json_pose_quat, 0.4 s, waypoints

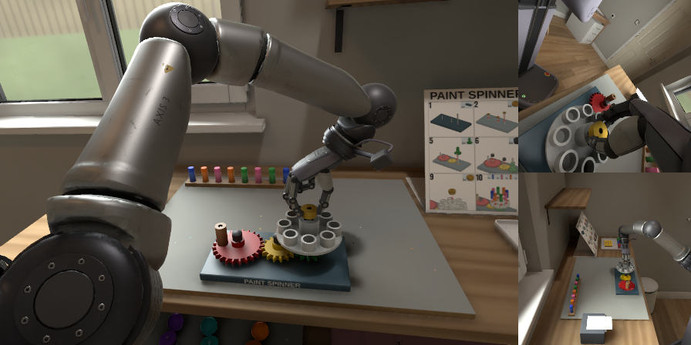R 284 -455 134, 0 -1 -100, 37 93 -1, 21, tips 14 22 104, 20 56 105, 5 57 105, -8 35 49. Base. Camera -146 -245 435, 87 -25 -43, -30 -95 -6
{"arm": {"position": [0.284, -0.455, 0.134], "rotation": [0.001, 0.190, 0.982, -0.005], "gripper": 0.021, "thumb": [0.014, 0.022, 0.104], "index": [0.020, 0.056, 0.105], "middle": [0.005, 0.057, 0.105], "ring": [-0.008, 0.035, 0.049]}, "base": [0.000, 0.000, 0.000]}

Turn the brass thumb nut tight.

{"arm": {"position": [0.286, -0.455, 0.135], "rotation": [0.003, 0.651, 0.759, 0.000], "gripper": 0.007, "thumb": [0.014, 0.036, 0.100], "index": [0.019, 0.049, 0.103], "middle": [0.005, 0.051, 0.103], "ring": [-0.008, 0.035, 0.047]}}
